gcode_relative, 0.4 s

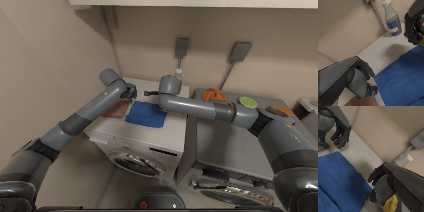R 575 -21 929, -1 1 -100, 100 -1 -1, 28, tips 17 25 123, 26 69 124, 6 70 125, -15 69 121. L 620 164 926, -2 0 -100, -98 22 1, 27, tips 17 -26 123, 25 -68 124, 6 -70 124, -15 -70 121. Base. Head 0 46. Camera 131 0 1365, 70 0 -72, 0 -100 0

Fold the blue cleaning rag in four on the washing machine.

T1 G91 G1 X31.2 Y-3.2 Z-23.3 A0.3 B0.0 C4.7 S27.8
T1 M100 (thumb) 0.4 0.2 0.0
T2 G91 G1 X26.6 Y-12.4 Z-25.0 A0.1 B-0.3 C-1.3 S27.6
T2 M100 (thumb) 0.3 0.3 -0.2
T2 M100 (index) -0.2 0.6 -0.2
T2 M100 (ring) -0.4 1.3 0.0
